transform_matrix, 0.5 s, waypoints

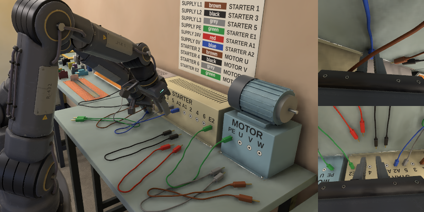R 516 -109 139, 46 1 -89, -1 100 0, 21. L 618 160 18, 54 33 -78, -53 85 0, 12. Base. Camera 6 -831 526, 52 76 -39, 83 -56 0
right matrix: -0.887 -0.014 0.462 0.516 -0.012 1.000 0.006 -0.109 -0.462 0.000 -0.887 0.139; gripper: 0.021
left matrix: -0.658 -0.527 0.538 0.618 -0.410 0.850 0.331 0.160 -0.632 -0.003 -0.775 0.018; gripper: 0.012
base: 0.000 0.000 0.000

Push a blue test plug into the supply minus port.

left matrix: -0.744 -0.276 0.608 0.570 -0.216 0.961 0.172 0.142 -0.632 -0.003 -0.775 0.096; gripper: 0.000
